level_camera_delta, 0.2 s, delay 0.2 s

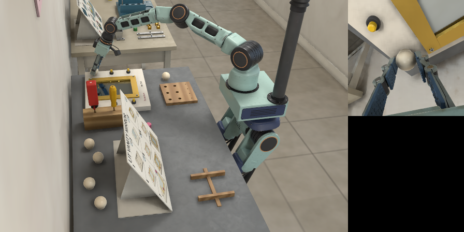R -381 1046 1810, -38 92 7, -18 0 -98, 41. Base. Camera 1109, 2 59 80, 100 -3 0

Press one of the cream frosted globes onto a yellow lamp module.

R500500501500500500520 B500500500
